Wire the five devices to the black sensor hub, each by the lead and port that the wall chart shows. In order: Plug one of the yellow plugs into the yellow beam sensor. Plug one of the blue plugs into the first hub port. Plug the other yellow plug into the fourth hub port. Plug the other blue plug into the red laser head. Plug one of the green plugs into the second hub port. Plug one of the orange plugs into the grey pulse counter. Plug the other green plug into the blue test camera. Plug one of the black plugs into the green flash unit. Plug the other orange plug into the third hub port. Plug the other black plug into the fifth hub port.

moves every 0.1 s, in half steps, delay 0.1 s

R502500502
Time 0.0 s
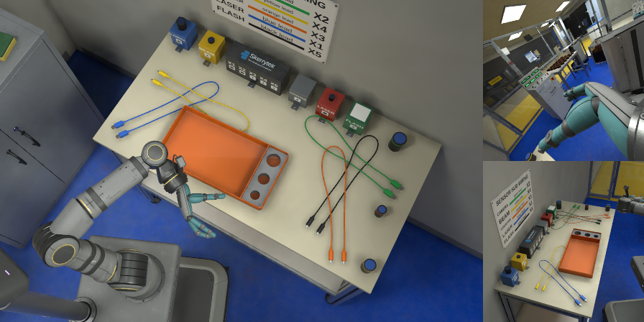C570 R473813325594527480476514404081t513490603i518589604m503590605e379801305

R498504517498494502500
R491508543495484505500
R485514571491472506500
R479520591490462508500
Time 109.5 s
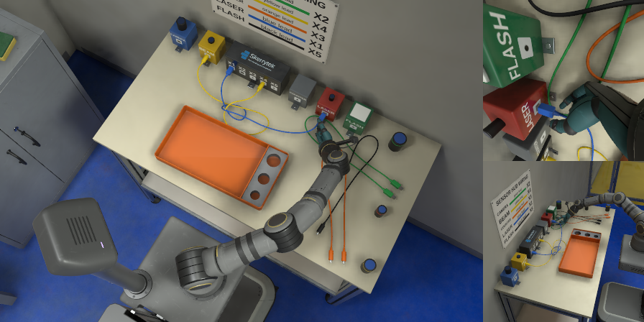C570 R550898423472504596502600497015t512520605i513559605m505537562e516842319

hold
Rm500500501
Rt500503500i500497500
R500498500t500505500i500495500
Rt500505500i500495500
Rt500505500i500495500
Rt500505500i500495500
Rt500505500i500494500
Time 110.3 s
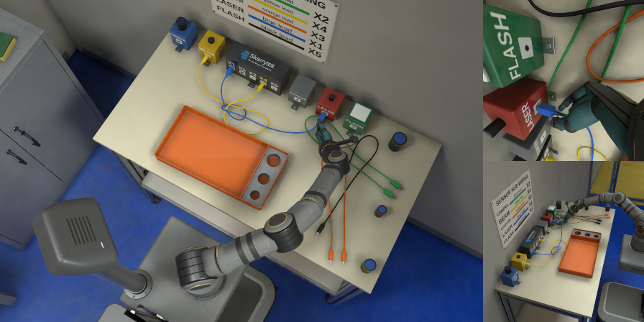C570 R550898423472504596502600497007t513526605i513554605m505537562e516842319

Rt500505500i501494500
Rt500505500i501494500
Rt500505500i501494500
Rt501508497i502491497
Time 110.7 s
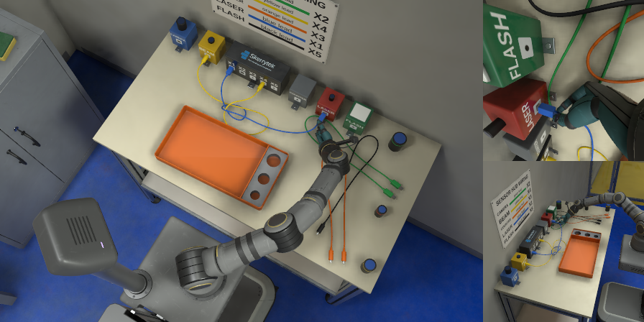C570 R550898423472504596502600497000t513531605i513548606m505537562e516842319

Rt503524489i505475488m500500498
Rt505536479i508464477m500500497
R502498502t506539476i509462473
R506498507m500500497
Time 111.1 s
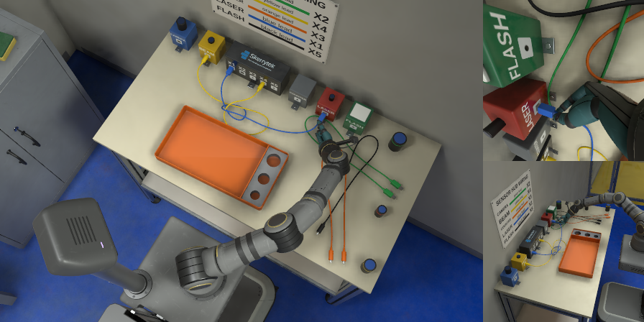C570 R550898423472504596502600497000t513533605i514545606m505537560e516842319

R509496514
R511494520m500500497
R512494526
Rt508535478i508464475m500500497
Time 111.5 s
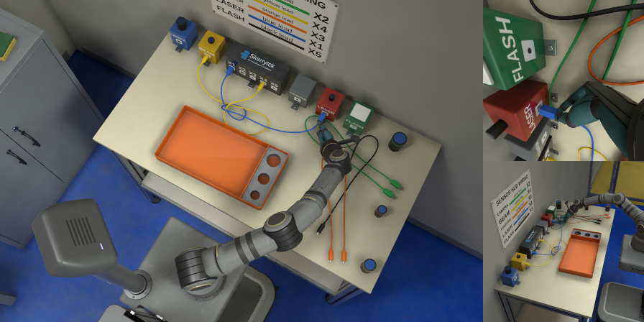C570 R552898423472504596502600496000t510534604i514545606m506537557e515843321

R506494525t507531483i507467480
Rt505524488i506471484m500500498
Rt505521488i506469483
Rt505522488i507468482
Rt505523487i507467481
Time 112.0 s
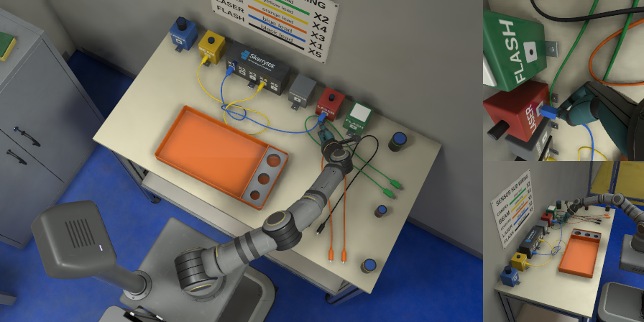C570 R552898423472505596502600496000t511540602i513547606m506537554e515844322

R500498518t505519489i506470484m500500501e502506498
R498498502t504504497i503486493m500500504
R497500495t502486502i500505499m500499506
Rt501481502i499512499m500499506
Rt500479502i498514499m500500505
